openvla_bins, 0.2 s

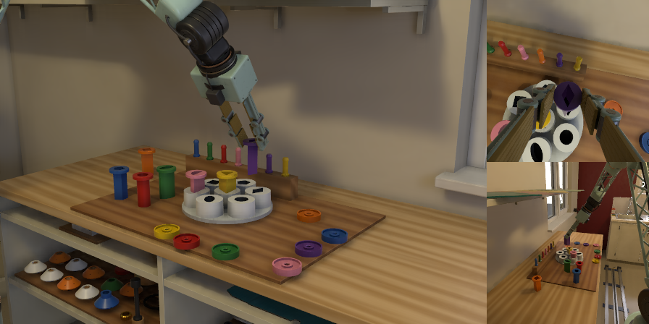R 19 -60 1479, 31 67 68, 83 16 -54, 49. Base. Camera 1423, 0 -96 -27

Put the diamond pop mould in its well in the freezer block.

134 146 135 129 133 130 57 128 128 128
